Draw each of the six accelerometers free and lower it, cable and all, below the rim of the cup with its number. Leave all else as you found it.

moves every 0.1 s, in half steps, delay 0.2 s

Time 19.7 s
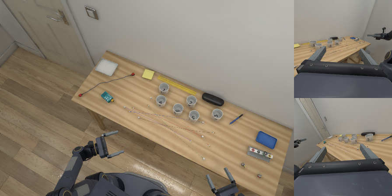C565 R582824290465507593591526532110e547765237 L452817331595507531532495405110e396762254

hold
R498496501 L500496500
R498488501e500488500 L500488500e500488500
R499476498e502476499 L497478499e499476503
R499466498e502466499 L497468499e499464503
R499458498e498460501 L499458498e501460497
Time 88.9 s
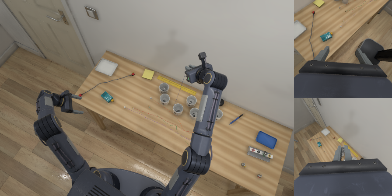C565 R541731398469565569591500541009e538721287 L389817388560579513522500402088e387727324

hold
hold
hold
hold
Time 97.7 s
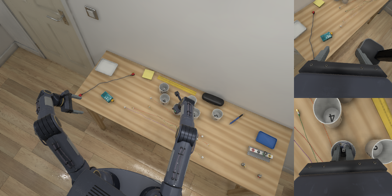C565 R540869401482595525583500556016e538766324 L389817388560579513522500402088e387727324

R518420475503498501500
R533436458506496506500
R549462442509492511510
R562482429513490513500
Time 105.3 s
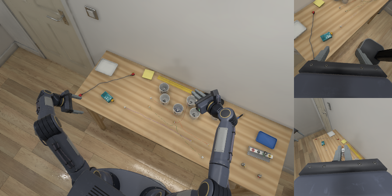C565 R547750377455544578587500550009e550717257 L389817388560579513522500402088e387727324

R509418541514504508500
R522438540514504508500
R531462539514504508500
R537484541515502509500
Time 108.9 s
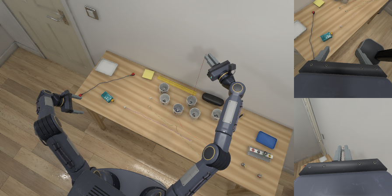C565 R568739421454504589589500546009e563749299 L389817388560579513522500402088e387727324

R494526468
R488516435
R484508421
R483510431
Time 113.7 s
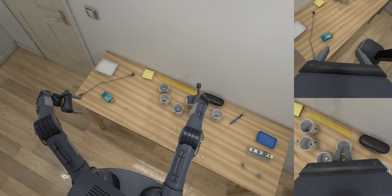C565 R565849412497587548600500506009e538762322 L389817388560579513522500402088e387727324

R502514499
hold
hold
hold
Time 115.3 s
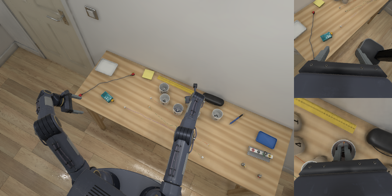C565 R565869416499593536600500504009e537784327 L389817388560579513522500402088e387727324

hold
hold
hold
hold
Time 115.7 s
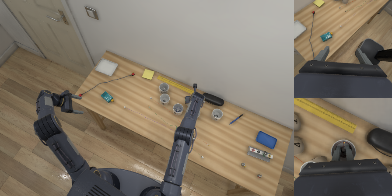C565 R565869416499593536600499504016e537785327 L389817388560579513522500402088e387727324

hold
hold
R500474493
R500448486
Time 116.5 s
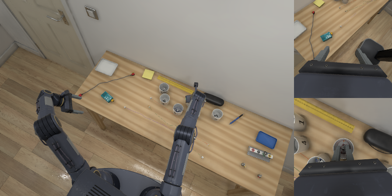C565 R565860414499593536600500504016e537774326 L389817388560579513522500402088e387727324

R518480407508478505500e555418440
R519492401508474505500e569436434
R520500396508474505500
R519504397509474506500
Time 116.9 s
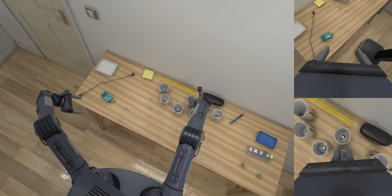C565 R568850397491591540598502518026e547751312 L389817388560579513522500402088e387727324

R519506394509472506500
R519506397508472505500
R519506394509472506500
R519506397509474506500
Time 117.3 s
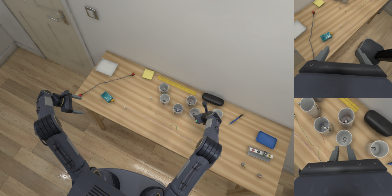C565 R572851378481588543594503534026e559745300 L389817388560579513522500402088e387727324

R521508393509474506500
R517508395509472506500
R519506394509472506500
R519506397510472505500
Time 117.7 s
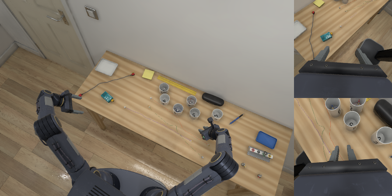C565 R576853352468584544584504554026e574743279 L389817388560579513522500402088e387727324

R519506394509472504500
R519508397508474505500
R516512401508474505500
R512518413508478505500
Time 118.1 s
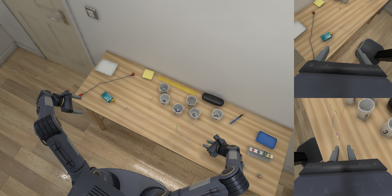C565 R579854333458580542573502569026e578744269 L389817388560579513522500402088e387727324

R503534440505484504500
R492550472502490503500
R487552494
R488542503e517534504
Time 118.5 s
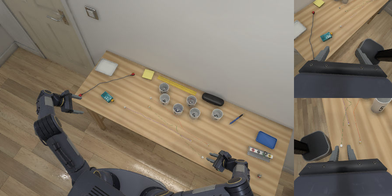C565 R582860315448576539560500580026e584750261 L389817388560579513522500402088e387727324

R492522503
hold
hold
hold
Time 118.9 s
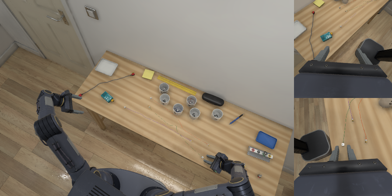C565 R580867315447576538559500581026e587755261 L389817388560579513522500402088e387727324

R490510506497502495500
R480520513495504491500
R476522515494506490500
R481520512494506490500
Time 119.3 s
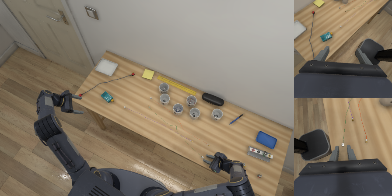C565 R578870317450578537560500580026e586755263 L389817388560579513522500402088e387727324

R486514508496504493500
R489510505497502495500
R494504501
hold
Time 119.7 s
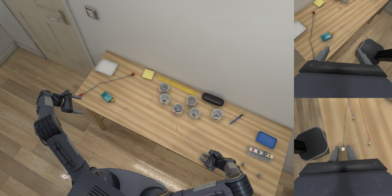C565 R575873319456582536563500578026e586755266 L389817388560579513522500402088e387727324

hold
R500498500500500500482
hold
hold
hold
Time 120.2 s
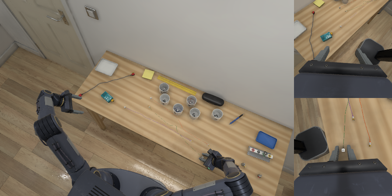C565 R574873319456583536563500578025e585754267 L389817388560579513522500402088e387727324

hold
hold
hold
R499500498500500500497
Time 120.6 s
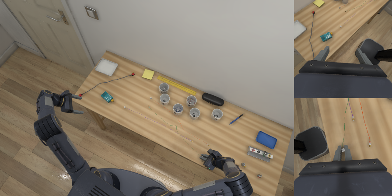C565 R574873319456583536563500578009e585754267 L389817388560579513522500402088e387727324

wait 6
R501474502
R504446507500502500500
R507422512
R508410514501502502500
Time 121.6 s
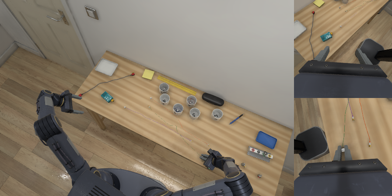C565 R574871319456583536563500578009e584753267 L389817388560579513522500402088e387727324

R508400516
R506398517501502502500
R506396517501502502500
R506396517501502502500
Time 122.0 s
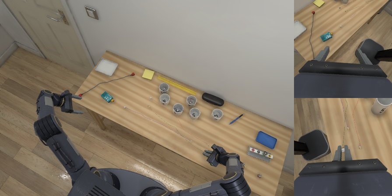C565 R576853322456582537564500577009e577740265 L389817388560579513522500402088e387727324

R504398518502502503500
R503398520502504503500
R503398520502504503500
R500398519504504502500
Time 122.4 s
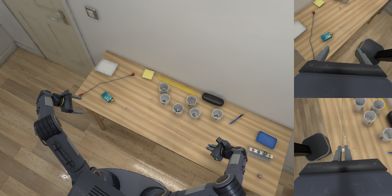C565 R578829327456581538566500575009e565727260 L389817388560579513522500402088e387727324

R497402518504504502500
R495404519502504503500
R495404519502504503500
R494404520505504504500
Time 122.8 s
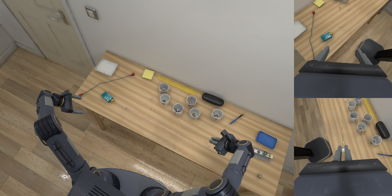C565 R578807331456580541568500573009e558721256 L389817388560579513522500402088e387727324

R490406518505506504500
R487410517505506504500
R485410518505506504500
R483414518503504505500
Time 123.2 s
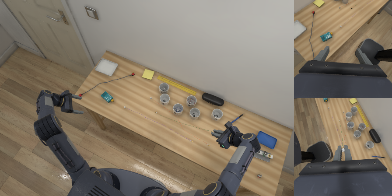C565 R576789335456578544571500571009e554718253 L389817388560579513522500402088e387727324

R483420518503504505500
R479424520505506504500
R474432523505506504500
R470436531506506506500
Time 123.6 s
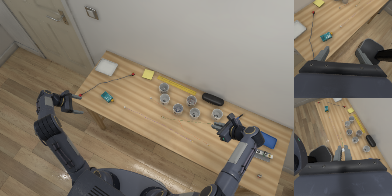C565 R573769340455575548574500568009e550716251 L389817388560579513522500402088e387727324

R456446543508506505500
R445456555508506505500
R438470559508504505500
R439484557506504506500
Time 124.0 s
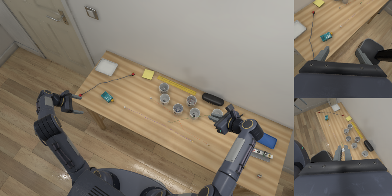C565 R566758347455572553576500565009e548715251 L389817388560579513522500402088e387727324

R438492552506506506500
R442492550508506505500
R446492545508506505500e506504513
R450490545509506506500
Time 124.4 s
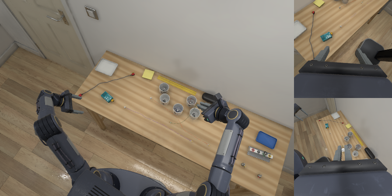C565 R551753361454567558579500561009e548715255 L389817388560579513522500402088e387727324

R459492540509504506500
R463486539509504506500
R477456535510504505500
R491424531510504505500
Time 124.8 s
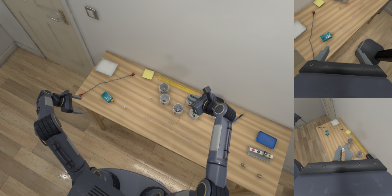C565 R541752371454562563581500559009e549716258 L389817388560579513522500402088e387727324

R509412525509504506500
R524416520509504506500
R537440517509502506500
R544462515511502507500
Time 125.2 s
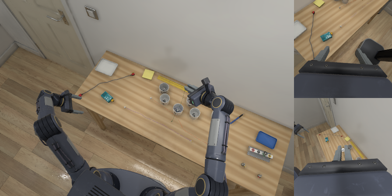C565 R540738377453557568582500557009e549717262 L389817388560579513522500402088e387727324

R549484514511502507500
R551494513511502507500
R550502512511502507500
R548502513511502507500
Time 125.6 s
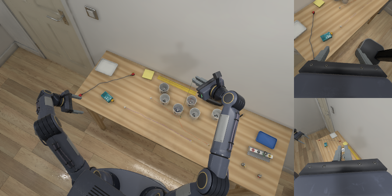C565 R550730382452549573583500555009e553720268 L389817388560579513522500402088e387727324

R546502514
R542502514
R542502514
R539502514
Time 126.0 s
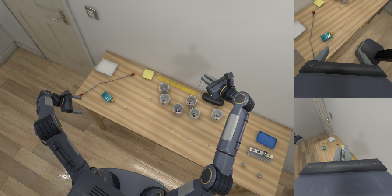C565 R560730385451542576584500554009e557724272 L389817388560579513522500402088e387727324

R535502511
R531500509
R519500505
hold
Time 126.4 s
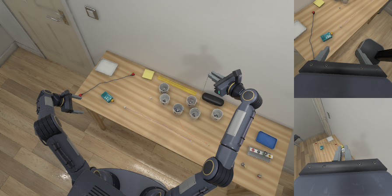C565 R568731388451542576584500554009e560730280 L389817388560579513522500402088e387727324

hold
hold
hold
hold
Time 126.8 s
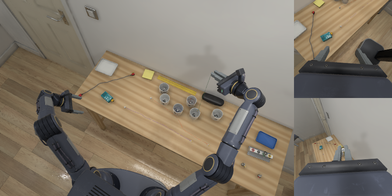C565 R570731389451542576584500554009e560730280 L389817388560579513522500402088e387727324

hold
hold
hold
hold
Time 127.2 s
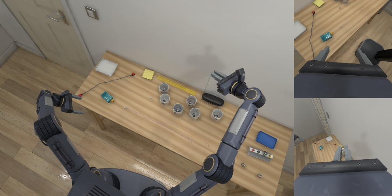C565 R570731389451542576584500554009e560730280 L389817388560579513522500402088e387727324

hold
hold
hold
hold
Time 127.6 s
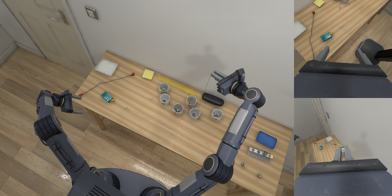C565 R570731389451542576584500554009e560730280 L389817388560579513522500402088e387727324

hold
hold
hold
hold
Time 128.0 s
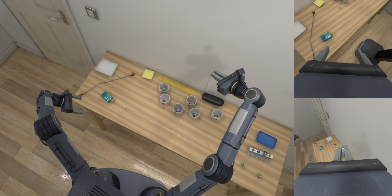C565 R570731389451542576584500554009e560730280 L389817388560579513522500402088e387727324

R520516509511500507500
R540536520521498515500
R555548525516500511500
R552544524
